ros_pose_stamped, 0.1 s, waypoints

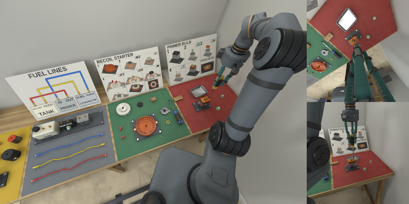R 572 2 241, -1 -1 -100, 71 -70 0, 32. Camera 5 192 772, 51 18 -84, 33 -94 0
pose: {position: {x: 0.5716, y: 0.0020, z: 0.2413}, orientation: {x: 0.922, y: 0.387, z: -0.004, w: 0.001}}
gripper: {position: 0.0321}

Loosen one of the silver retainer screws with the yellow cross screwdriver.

pose: {position: {x: 0.5698, y: 0.0015, z: 0.2394}, orientation: {x: 0.713, y: 0.701, z: -0.004, w: 0.003}}
gripper: {position: 0.0153}
